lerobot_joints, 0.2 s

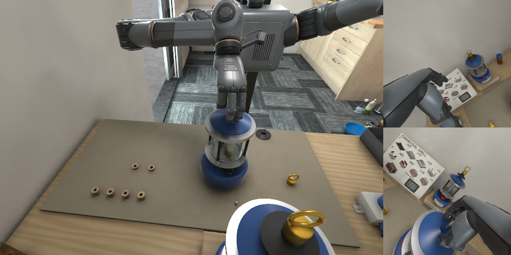R joints 71 70 -55 131 60 -83 75, 549 -108 268, 7 2 -100, 100 4 7, 36, tips 17 20 123, 26 73 124, 6 73 124, -13 41 64. L joints 109 56 -57 66 -99 97 -148, 610 120 500, -1 0 -100, -100 0 1, 96, tips 17 13 122, 29 -106 123, 6 -107 125, -18 -107 121. Torso joints 651. Base. Camera 952 -176 562, -75 -7 -66, -8 100 -2
{"right_j1.pos": 71.5, "right_j2.pos": 70.3, "right_j3.pos": -55.1, "right_j4.pos": 130.7, "right_j5.pos": 60.0, "right_j6.pos": -83.1, "right_j7.pos": 74.8, "right_grip.pos": 38, "right_thumb_x.pos": 17.2, "right_thumb_y.pos": 19.9, "right_thumb_z.pos": 123.4, "right_index_x.pos": 25.9, "right_index_y.pos": 72.8, "right_index_z.pos": 124.4, "right_middle_x.pos": 5.6, "right_middle_y.pos": 72.9, "right_middle_z.pos": 124.2, "right_ring_x.pos": -13.2, "right_ring_y.pos": 41.0, "right_ring_z.pos": 63.9, "left_j1.pos": 108.5, "left_j2.pos": 56.5, "left_j3.pos": -57.1, "left_j4.pos": 65.7, "left_j5.pos": -99.4, "left_j6.pos": 96.7, "left_j7.pos": -147.8, "left_grip.pos": 100, "left_thumb_x.pos": 16.9, "left_thumb_y.pos": 12.6, "left_thumb_z.pos": 122.0, "left_index_x.pos": 29.1, "left_index_y.pos": -106.0, "left_index_z.pos": 123.5, "left_middle_x.pos": 5.6, "left_middle_y.pos": -106.9, "left_middle_z.pos": 124.6, "left_ring_x.pos": -18.0, "left_ring_y.pos": -107.0, "left_ring_z.pos": 121.0, "t1.pos": 651.4, "forward.pos": 0.0, "left.pos": 0.0, "turn_left.pos": 0.0}

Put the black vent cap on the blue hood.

{"right_j1.pos": 71.5, "right_j2.pos": 70.3, "right_j3.pos": -55.0, "right_j4.pos": 130.7, "right_j5.pos": 60.0, "right_j6.pos": -83.0, "right_j7.pos": 74.8, "right_grip.pos": 37, "right_thumb_x.pos": 17.2, "right_thumb_y.pos": 20.4, "right_thumb_z.pos": 123.5, "right_index_x.pos": 25.8, "right_index_y.pos": 72.4, "right_index_z.pos": 124.5, "right_middle_x.pos": 5.6, "right_middle_y.pos": 72.6, "right_middle_z.pos": 124.2, "right_ring_x.pos": -13.2, "right_ring_y.pos": 39.8, "right_ring_z.pos": 66.6, "left_j1.pos": 108.5, "left_j2.pos": 56.5, "left_j3.pos": -57.1, "left_j4.pos": 65.6, "left_j5.pos": -99.4, "left_j6.pos": 96.7, "left_j7.pos": -147.8, "left_grip.pos": 100, "left_thumb_x.pos": 16.8, "left_thumb_y.pos": 12.6, "left_thumb_z.pos": 122.0, "left_index_x.pos": 29.1, "left_index_y.pos": -106.0, "left_index_z.pos": 123.5, "left_middle_x.pos": 5.6, "left_middle_y.pos": -106.9, "left_middle_z.pos": 124.6, "left_ring_x.pos": -18.0, "left_ring_y.pos": -107.0, "left_ring_z.pos": 121.0, "t1.pos": 651.3, "forward.pos": 0.0, "left.pos": 0.0, "turn_left.pos": 0.0}
